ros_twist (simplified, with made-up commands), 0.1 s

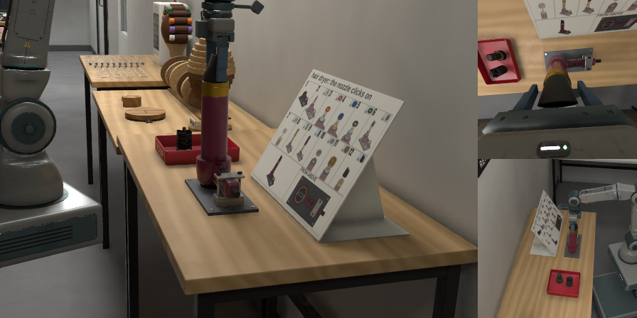R 442 -141 268, 0 0 -100, -36 -93 0, 79. Base. Camera -388 -1275 471, 60 75 -27, 79 -62 3

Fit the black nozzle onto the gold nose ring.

twist: {linear: {x: 0.000, y: 0.001, z: 0.063}, angular: {x: 0.00, y: 0.00, z: 0.00}}
gripper: {position: 0.079}
cmd_vel: {linear: {x: 0.000, y: 0.000}, angular: {z: 0.00}}
